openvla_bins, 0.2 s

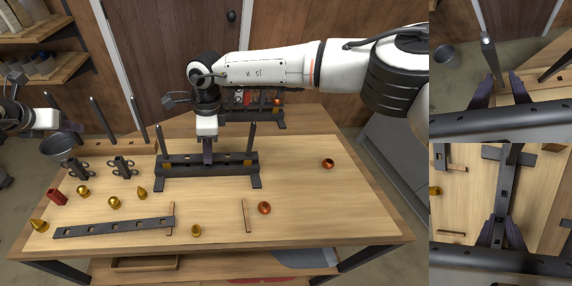R -20 35 578, -1 70 72, -5 -72 69, 26. L -445 -45 619, -3 7 100, 100 -3 3, 39. Base. Head -3 46. Camera 532, 0 -70 -72

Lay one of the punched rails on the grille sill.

128 128 128 128 128 128 75 128 128 128 128 128 128 0 128 128 128 128 128
